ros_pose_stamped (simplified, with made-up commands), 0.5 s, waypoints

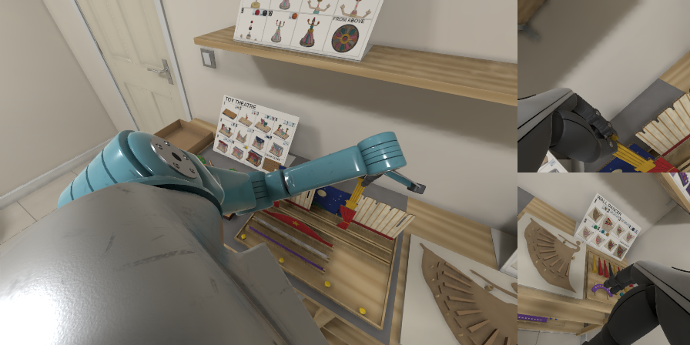R 395 -339 1074, 0 0 -100, 100 0 0, 96, tips 15 -12 123, 21 106 124, 4 106 125. L 534 259 1052, 9 5 -99, -87 -49 -10, 0, tips 15 -40 124, 23 -53 126, 4 -55 125. Base. Head 60 45. Camera 74 70 1486, 35 61 -71, 87 -50 0
right_pose: {position: {x: 0.3949, y: -0.3393, z: 1.0738}, orientation: {x: -0.707, y: -0.707, z: 0.000, w: 0.000}}
right_gripper: {position: 0.0960}
right_thumb: {thumb_x: 0.0150, thumb_y: -0.0120, thumb_z: 0.1231}
right_index: {index_x: 0.0212, index_y: 0.1056, index_z: 0.1243}
right_middle: {middle_x: 0.0041, middle_y: 0.1063, middle_z: 0.1253}
left_pose: {position: {x: 0.5339, y: 0.2587, z: 1.0524}, orientation: {x: -0.862, y: 0.504, z: -0.025, w: 0.044}}
left_gripper: {position: 0.0000}
left_thumb: {thumb_x: 0.0148, thumb_y: -0.0402, thumb_z: 0.1244}
left_index: {index_x: 0.0230, index_y: -0.0526, index_z: 0.1261}
left_middle: {middle_x: 0.0039, middle_y: -0.0553, middle_z: 0.1252}
base: {forward: 0.0000, left: 0.0000, turn_left: 0.000}
head: {pan: 1.046, tilt: 0.792}

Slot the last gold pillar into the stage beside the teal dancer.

right_pose: {position: {x: 0.3949, y: -0.3394, z: 1.0739}, orientation: {x: -0.707, y: -0.707, z: 0.000, w: 0.000}}
left_pose: {position: {x: 0.4557, y: 0.3560, z: 1.0511}, orientation: {x: -0.872, y: 0.487, z: -0.022, w: 0.045}}
left_thumb: {thumb_x: 0.0170, thumb_y: -0.0596, thumb_z: 0.1166}
left_index: {index_x: 0.0202, index_y: -0.0392, index_z: 0.1201}
left_middle: {middle_x: 0.0049, middle_y: -0.0483, middle_z: 0.1222}
